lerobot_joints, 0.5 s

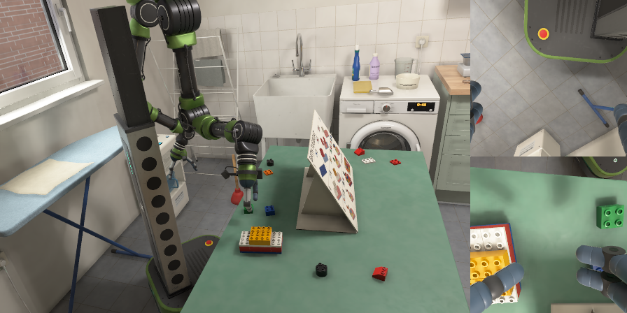R joints 82 -7 109 -28 -73 -134, 86 -606 973, 0 1 -100, 59 81 1, 47, tips 0 -31 134, 12 33 137, -12 33 137. L joints 0 -29 79 0 -87 0, 104 219 722, 4 0 -100, -100 0 -4, 126, tips 0 75 145, 12 -74 147, -12 -74 147. Torso joints 802. Base. Camera -340 -1459 1627, 37 81 -44, 88 -46 -11
{"right_j1.pos": 81.9, "right_j2.pos": -7.5, "right_j3.pos": 108.7, "right_j4.pos": -27.9, "right_j5.pos": -72.7, "right_j6.pos": -134.1, "right_grip.pos": 37, "right_thumb_x.pos": 0.0, "right_thumb_y.pos": -31.1, "right_thumb_z.pos": 133.7, "right_index_x.pos": 11.5, "right_index_y.pos": 33.0, "right_index_z.pos": 136.6, "right_middle_x.pos": -11.5, "right_middle_y.pos": 32.8, "right_middle_z.pos": 136.6, "left_j1.pos": -0.2, "left_j2.pos": -29.2, "left_j3.pos": 78.6, "left_j4.pos": 0.2, "left_j5.pos": -87.3, "left_j6.pos": -0.2, "left_grip.pos": 100, "left_thumb_x.pos": 0.0, "left_thumb_y.pos": 75.2, "left_thumb_z.pos": 145.4, "left_index_x.pos": 11.5, "left_index_y.pos": -74.0, "left_index_z.pos": 146.6, "left_middle_x.pos": -11.5, "left_middle_y.pos": -74.0, "left_middle_z.pos": 146.6, "t1.pos": 802.2, "forward.pos": 0.0, "left.pos": 0.0, "turn_left.pos": 0.0}

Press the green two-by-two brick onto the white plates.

{"right_j1.pos": 70.0, "right_j2.pos": -19.3, "right_j3.pos": 108.8, "right_j4.pos": -34.7, "right_j5.pos": -68.4, "right_j6.pos": -117.4, "right_grip.pos": 36, "right_thumb_x.pos": 0.0, "right_thumb_y.pos": -32.1, "right_thumb_z.pos": 129.7, "right_index_x.pos": 11.5, "right_index_y.pos": 31.2, "right_index_z.pos": 130.7, "right_middle_x.pos": -11.5, "right_middle_y.pos": 31.4, "right_middle_z.pos": 130.4, "left_j1.pos": -0.4, "left_j2.pos": -29.1, "left_j3.pos": 78.6, "left_j4.pos": 0.3, "left_j5.pos": -87.3, "left_j6.pos": -0.1, "left_grip.pos": 100, "left_thumb_x.pos": 0.0, "left_thumb_y.pos": 75.2, "left_thumb_z.pos": 145.4, "left_index_x.pos": 11.5, "left_index_y.pos": -74.1, "left_index_z.pos": 146.5, "left_middle_x.pos": -11.5, "left_middle_y.pos": -74.1, "left_middle_z.pos": 146.5, "t1.pos": 802.2, "forward.pos": 0.0, "left.pos": -0.1, "turn_left.pos": 0.0}
